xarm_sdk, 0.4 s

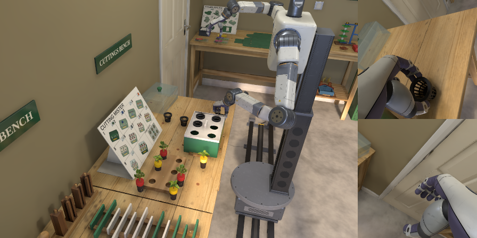R 500 -383 1181, 0 0 -100, 100 0 0, 65, tips 15 7 125, 21 87 125, 4 87 125, -12 88 122, -27 88 109. L 345 138 851, 0 0 -100, -71 71 0, 46, tips 15 -15 125, 24 -77 126, 7 -76 126, -10 -40 66, -21 -39 60. Base. Camera 230 1631 1771, 21 -81 -54, -97 -26 2
right.set_servo_cartesian([499.7, -383.5, 1181.0, 180.0, 0.0, 90.0])
right.set_gripper_position(577)
right.move_thumb(14.5, 7.0, 124.8)
right.move_index(21.0, 86.9, 125.2)
right.move_middle(4.1, 87.4, 125.4)
right.move_ring(-12.4, 87.9, 121.7)
right.move_little(-27.3, 88.3, 109.5)
left.set_servo_cartesian([344.6, 138.4, 851.4, -179.9, 0.1, -135.1])
left.set_gripper_position(409)
left.move_thumb(15.1, -15.5, 124.7)
left.move_index(23.9, -76.9, 125.7)
left.move_middle(6.5, -76.4, 125.6)
left.move_ring(-9.8, -39.8, 66.2)
left.move_little(-20.8, -38.7, 59.6)
base.move(0.0, 0.0, 0.0)

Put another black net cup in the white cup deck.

right.set_servo_cartesian([499.7, -383.4, 1181.0, 180.0, 0.0, 90.0])
right.move_thumb(14.6, 6.7, 124.8)
right.move_middle(4.0, 87.5, 125.4)
right.move_ring(-12.5, 87.7, 121.7)
right.move_little(-27.7, 90.0, 109.4)
left.set_servo_cartesian([344.4, 138.4, 889.8, -179.9, 0.1, -135.1])
left.set_gripper_position(252)
left.move_thumb(16.1, -28.5, 122.6)
left.move_index(23.5, -69.8, 124.3)
left.move_middle(6.5, -70.7, 123.4)
left.move_ring(-9.8, -40.1, 61.0)
left.move_little(-20.0, -39.1, 55.5)
